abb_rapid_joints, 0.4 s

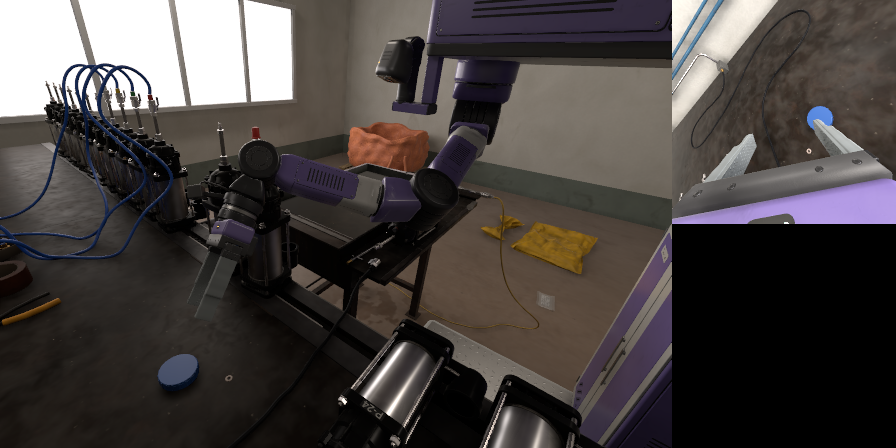R joints -103 69 63 70 -23 -84 -20, 447 779 167, -17 66 -74, 87 -26 -42, 98. Torso joints 327. Camera 32 948 527, 56 -70 -45, -77 -64 4
MoveAbsJ [-102.5,69.2,63.4,70.0,-23.2,-84.2,-20.2], vmax, fine, tool0;
g_MoveTo 97.7;
Set_torso [326.8];

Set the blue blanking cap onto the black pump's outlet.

MoveAbsJ [-97.3,65.2,53.5,55.2,-33.8,-69.4,-22.4], vmax, fine, tool0;
g_MoveTo 94.7;
